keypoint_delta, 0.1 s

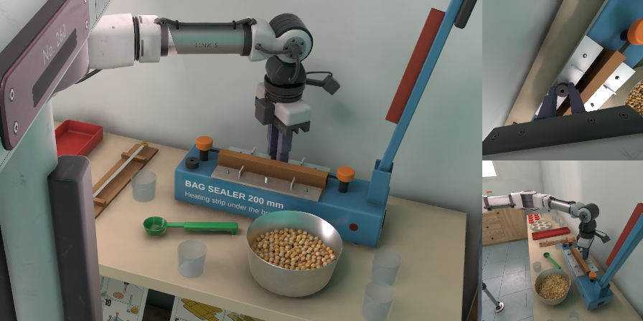R 107 615 1037, 2 100 6, 46 5 -89, 22. Base. Camera 710, 3 52 85, 100 -7 0

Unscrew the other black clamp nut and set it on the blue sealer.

R501500499495501483507499521 B500500500
